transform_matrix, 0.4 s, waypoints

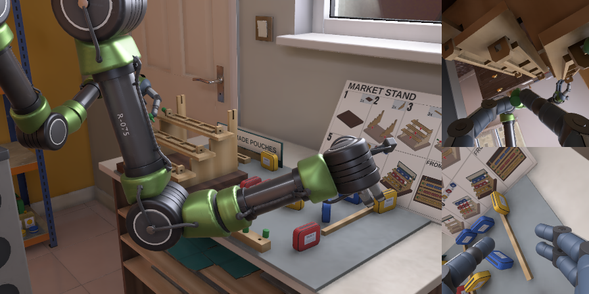R 477 -515 1010, 73 1 -68, -48 -70 -53, 45, tips 0 -32 146, 12 30 147, -12 30 147. L 527 183 1038, -31 -78 -55, 70 -58 43, 52, tips 0 13 145, 12 -103 128, -12 -9 147. Base. Camera -421 -873 1419, 73 60 -33, 63 -78 -3
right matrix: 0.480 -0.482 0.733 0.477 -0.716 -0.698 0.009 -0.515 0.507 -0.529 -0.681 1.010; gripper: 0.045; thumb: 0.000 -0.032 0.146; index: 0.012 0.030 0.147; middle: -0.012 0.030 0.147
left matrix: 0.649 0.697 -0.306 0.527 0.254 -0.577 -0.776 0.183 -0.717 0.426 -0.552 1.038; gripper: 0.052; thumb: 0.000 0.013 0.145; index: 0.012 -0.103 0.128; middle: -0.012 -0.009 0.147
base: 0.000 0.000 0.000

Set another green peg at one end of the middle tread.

right matrix: 0.480 -0.483 0.732 0.477 -0.714 -0.700 0.007 -0.515 0.509 -0.527 -0.681 1.010
left matrix: 0.473 0.850 -0.230 0.551 0.205 -0.361 -0.910 0.243 -0.857 0.383 -0.345 0.992; gripper: 0.038; thumb: 0.000 -0.001 0.139; middle: -0.012 0.011 0.137
base: 0.000 0.001 0.000
